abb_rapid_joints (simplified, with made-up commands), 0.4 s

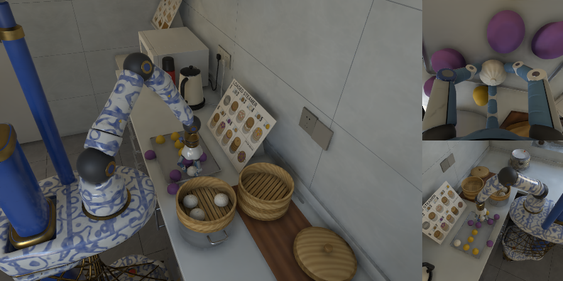R joints -48 46 -25 114 41 29 9, 431 189 27, 0 0 -100, 96 -27 0, 46, tips 0 -30 146, 27 16 147, -27 15 146. Torso joints 581. Base. Camera 121 -741 968, 31 72 -62, 93 -37 3
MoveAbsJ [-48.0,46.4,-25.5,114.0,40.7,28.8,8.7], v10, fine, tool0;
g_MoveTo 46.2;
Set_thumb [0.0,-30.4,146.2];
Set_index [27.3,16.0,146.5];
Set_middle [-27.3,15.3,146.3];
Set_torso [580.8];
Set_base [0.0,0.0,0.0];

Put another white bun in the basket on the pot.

MoveAbsJ [-51.8,37.1,-31.7,116.9,36.1,34.6,14.1], v200, fine, tool0;
g_MoveTo 31.1;
Set_thumb [0.0,-23.9,144.3];
Set_index [19.1,11.0,143.9];
Set_middle [-20.5,11.5,144.1];
Set_base [0.1,-0.1,0.0];
